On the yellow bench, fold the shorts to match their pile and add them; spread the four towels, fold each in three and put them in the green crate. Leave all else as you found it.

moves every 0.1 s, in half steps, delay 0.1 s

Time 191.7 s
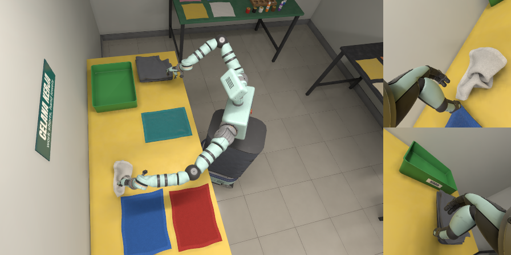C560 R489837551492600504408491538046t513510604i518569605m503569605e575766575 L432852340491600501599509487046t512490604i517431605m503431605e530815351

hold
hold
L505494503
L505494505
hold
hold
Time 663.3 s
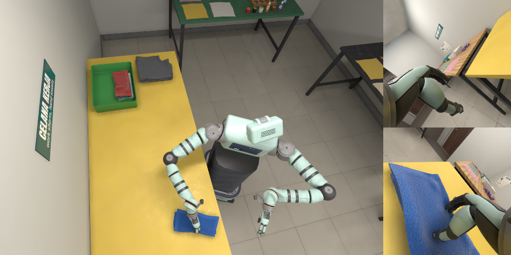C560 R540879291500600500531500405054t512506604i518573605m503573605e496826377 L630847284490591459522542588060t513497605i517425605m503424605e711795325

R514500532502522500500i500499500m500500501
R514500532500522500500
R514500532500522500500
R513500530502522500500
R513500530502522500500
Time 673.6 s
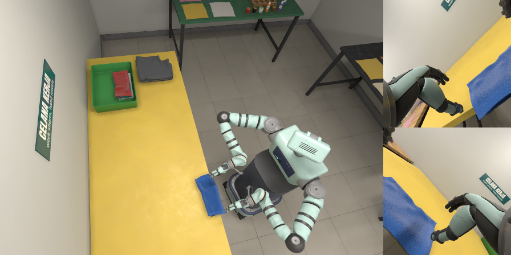C560 R570858363454586481420450467060t513503604i518576605m503576605e583813447 L591858311453586481580550533060t513497605i517425605m503424605e658809262

B493524460
B494518469
B496513479
B498507488
hold
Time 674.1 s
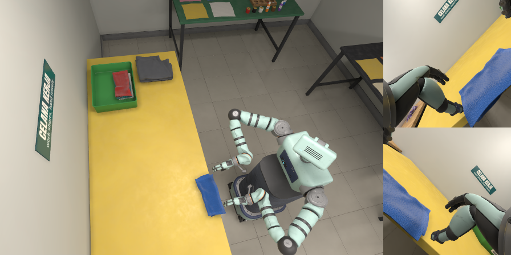C560 R576858371451586488416450479060t513503604i518576605m503576605e601813453 L590858317451586488584550521060t513497605i517425605m503424605e648809259

hold
hold
hold
hold
hold
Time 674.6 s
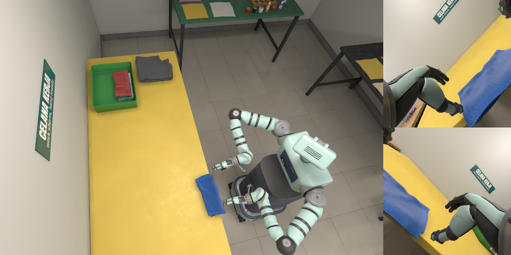C560 R576858372451587488416450479060t513503604i518576605m503576605e602813453 L589858318451586488584550521060t513497605i517425605m503424605e648809259

hold
hold
R502506500500500502500 L507508503499500506500
R503516495499500504500 L511518504496500513500
R503526491497500507500 L515530506495500519500
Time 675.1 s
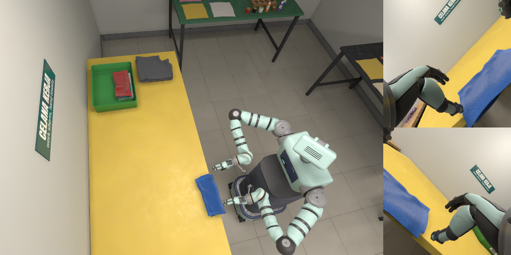C560 R576859372450586488416449479060t513503604i518576605m503576605e602813453 L590859318448585487582553520060t513497605i517425605m503424605e648810259

R501532492498500511500 L517540505494500525500
R499534492498500511500 L515540506494500527500
R498534490497500509500e499528482 L511540504494500527500e512574510
R494536489498500511500e498524478 L507542503494500525500e518574509
R488536488498500511500 L504542501495500521500e520564511
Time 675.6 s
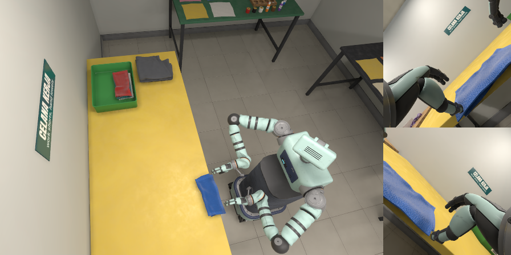C560 R575869369443581486421442481060t513503604i518576605m503576605e602822449 L592870319430569483567572517060t513497605i517425605m503424605e649828262

R480534487497500509500 L500542500497500517500e518554511
R474530488499500506500 L496538501496500515500e516546511
R476522492499500504500 L496528501496500511500e512534510
R483512495499500504500 L496516501499500508500e507520507
L498506500e503510504
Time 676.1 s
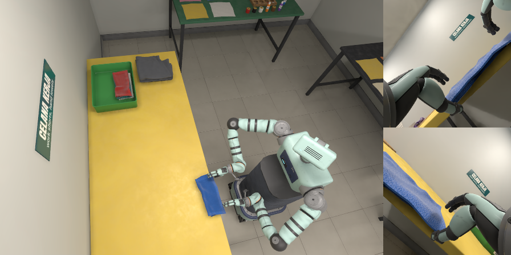C560 R568878366438577485425436482060t513503604i518576605m503576605e601827444 L591880319421558480557581514060t513497605i517425605m503424605e654843265

R500498500
hold
hold
R500502500 L498500498
R498506498 L491502497498500500500
R498510498 L485502496
